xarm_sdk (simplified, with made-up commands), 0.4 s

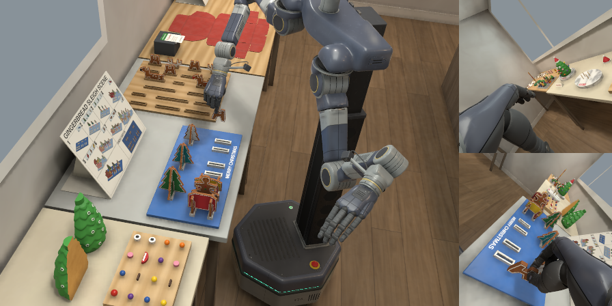R 357 -153 944, 6 4 -100, 44 90 6, 0, tips 16 37 125, 17 55 126, 6 44 68, -10 41 61, -21 40 55. L 234 698 1169, 39 27 -88, -73 -49 -48, 96, tips 15 12 123, 21 -106 124, 4 -106 125, -13 -107 122, -28 -104 102. Base. Camera 726 1422 2128, -20 -73 -66, -97 21 6
right.set_servo_cartesian([356.7, -152.5, 944.0, 176.7, 2.2, 153.9])
right.set_gripper_position(0)
right.move_thumb(15.6, 37.0, 124.7)
right.move_index(16.6, 55.1, 126.1)
right.move_middle(6.4, 43.6, 68.0)
right.move_ring(-9.8, 40.8, 60.8)
right.move_little(-21.1, 40.1, 54.8)
left.set_servo_cartesian([233.6, 698.0, 1168.5, -151.4, 0.4, -55.7])
left.set_gripper_position(850)
left.move_thumb(15.1, 12.1, 123.1)
left.move_index(21.1, -105.7, 124.2)
left.move_middle(4.0, -106.2, 125.3)
left.move_ring(-12.5, -106.9, 121.5)
left.move_little(-28.1, -104.4, 102.2)
base.move(0.0, 0.0, 0.0)

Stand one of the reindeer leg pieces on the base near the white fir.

right.set_servo_cartesian([347.5, -97.9, 908.1, 175.5, 2.7, 152.7])
right.move_thumb(16.7, 42.2, 123.4)
right.move_index(17.1, 50.3, 123.9)
right.move_middle(6.4, 43.6, 67.9)
right.move_ring(-9.9, 40.9, 60.8)
right.move_little(-20.7, 40.1, 54.6)
left.set_servo_cartesian([232.3, 697.3, 1169.3, -151.4, 0.3, -55.7])
